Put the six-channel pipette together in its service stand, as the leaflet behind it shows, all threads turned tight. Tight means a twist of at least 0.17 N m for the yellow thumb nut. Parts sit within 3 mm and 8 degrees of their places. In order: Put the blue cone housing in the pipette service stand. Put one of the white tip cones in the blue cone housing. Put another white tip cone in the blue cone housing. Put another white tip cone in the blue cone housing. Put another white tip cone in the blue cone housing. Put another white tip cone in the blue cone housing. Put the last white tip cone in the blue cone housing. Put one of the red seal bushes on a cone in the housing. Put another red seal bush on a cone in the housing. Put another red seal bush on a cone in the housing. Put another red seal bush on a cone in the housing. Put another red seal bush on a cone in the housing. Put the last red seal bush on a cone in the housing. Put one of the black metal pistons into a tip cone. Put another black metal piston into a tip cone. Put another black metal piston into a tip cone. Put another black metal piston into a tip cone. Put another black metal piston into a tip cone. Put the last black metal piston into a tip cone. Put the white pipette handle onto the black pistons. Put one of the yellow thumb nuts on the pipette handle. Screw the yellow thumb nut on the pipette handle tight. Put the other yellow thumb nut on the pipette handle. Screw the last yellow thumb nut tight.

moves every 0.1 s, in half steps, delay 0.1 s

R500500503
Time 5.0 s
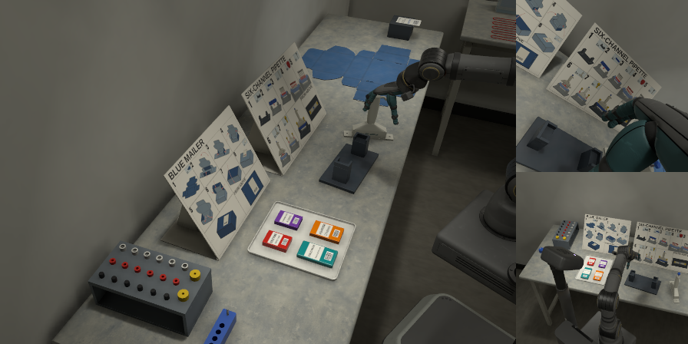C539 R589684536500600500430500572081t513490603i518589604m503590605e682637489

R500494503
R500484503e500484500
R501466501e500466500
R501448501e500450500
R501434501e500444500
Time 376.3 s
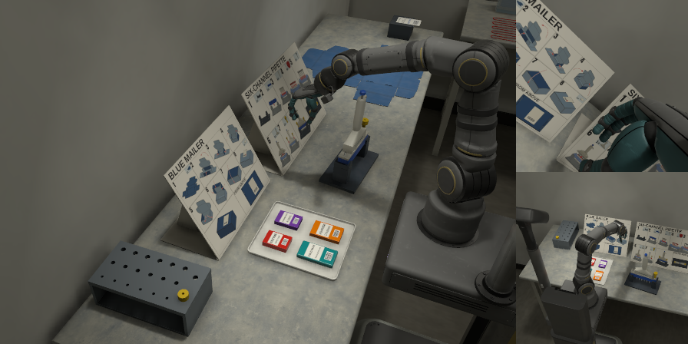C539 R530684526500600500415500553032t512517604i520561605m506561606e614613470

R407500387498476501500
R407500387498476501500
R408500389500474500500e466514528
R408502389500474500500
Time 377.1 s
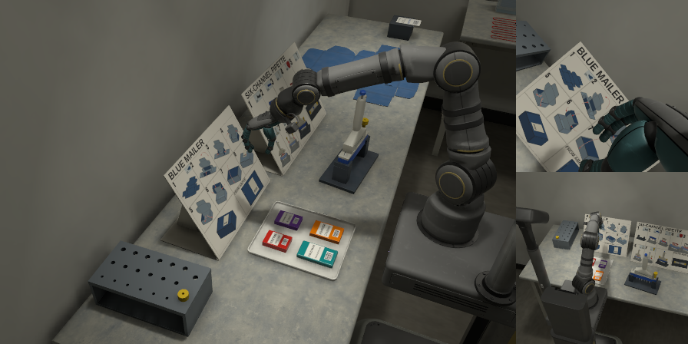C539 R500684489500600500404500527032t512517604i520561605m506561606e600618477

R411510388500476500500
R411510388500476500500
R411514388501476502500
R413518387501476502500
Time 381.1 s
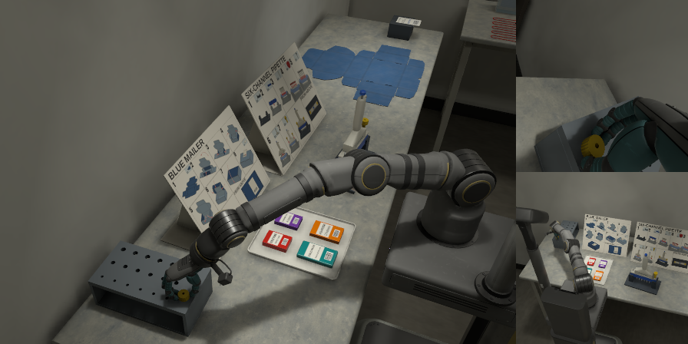C539 R463726413500600501400500492021t512521604i520556605m505555605e560664447

Rt500499500i500499500m500501500
Rt501504499i499498499m500499499
Rt501509498i499496499m500497499
Rt501512497i499494498m500495498
hold
R501480502i499493498m500494498
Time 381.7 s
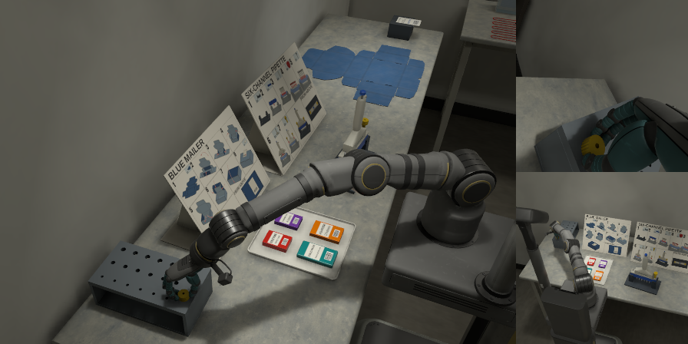C539 R463726413500600501400500492018t513524604i520554605m505553605e560664447

R501448502
R507422512500504500500
R515412529499514498500e513440523
R527422556499524496500e521422539
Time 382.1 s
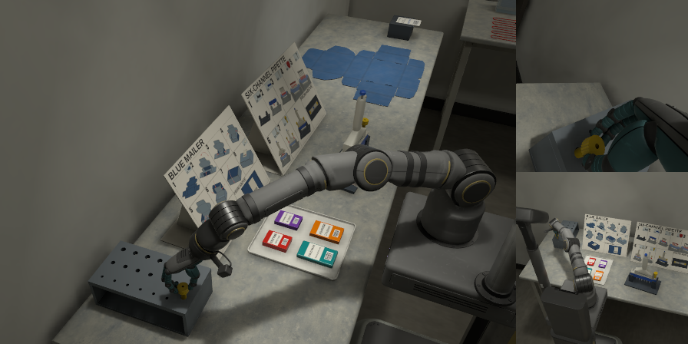C539 R464716414501600501400501495018t512523604i520554605m505553605e561659449

R542438585498532494500
R553458608500536494500
R561474623499538492500
R565486627498540490500
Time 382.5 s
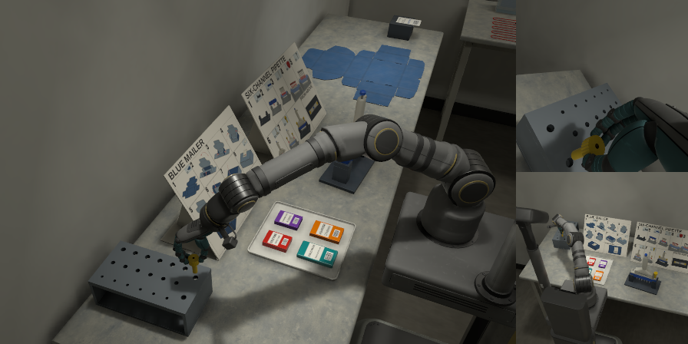C539 R471708429503600499401503513018t512523604i520554605m505553605e567644457

R565494629498540490500
R565496629498540490500
R566496631498540490500
R569496628497540491500
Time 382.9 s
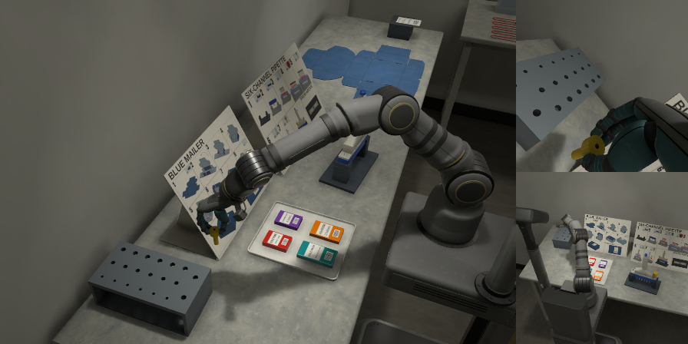C539 R481707450508600497407509535018t512523604i520554605m505553605e575633464

R571496627497540491500
R574496624497540493500e549460533
R578496623497540493500e552464530
R583496619498540494500e553464523
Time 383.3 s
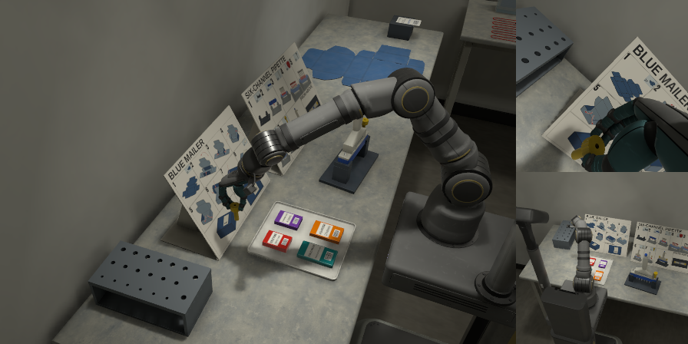C539 R493707470511599493417513555018t512523604i520554605m505553605e583626469

R586496617499542496500e555466516
R591496613499542498500
R594496610500542500500
R597496605503540501500
